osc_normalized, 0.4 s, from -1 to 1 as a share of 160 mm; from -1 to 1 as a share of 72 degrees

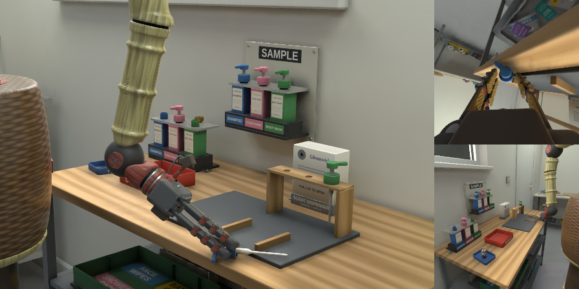R 485 -289 29, 55 -63 -55, 61 75 -26, 46. Base. Camera -69 -1326 517, 44 87 -23, 89 -45 1

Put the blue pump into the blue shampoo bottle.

[0.000, 0.000, 0.000, 0.000, 0.000, 0.000, 0.61, 0.000, 0.000, 0.000]
